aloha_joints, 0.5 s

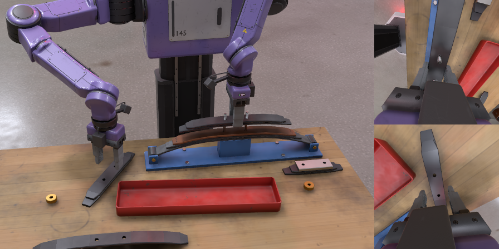R joints 95 75 62 118 -77 -82 102, 413 -322 64, 0 0 -100, -55 -83 0, 54. L joints 147 -7 31 121 -15 -34 146, 374 61 140, 0 0 -100, 100 -6 0, 40. Torso joints 766. Base. Camera 1518 -311 894, -82 16 -55, 19 98 0
[2.567, -0.119, 0.541, 2.115, -0.264, -0.591, 2.554, 0.42, 1.660, 1.308, 1.082, 2.061, -1.340, -1.430, 1.775, 0.57, 0.766, 0.000, 0.000, 0.000]

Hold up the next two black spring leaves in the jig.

[2.588, -0.108, 0.550, 2.122, -0.254, -0.609, 2.556, 0.31, 1.665, 1.312, 1.083, 2.066, -1.335, -1.437, 1.777, 0.57, 0.767, 0.000, 0.000, 0.000]
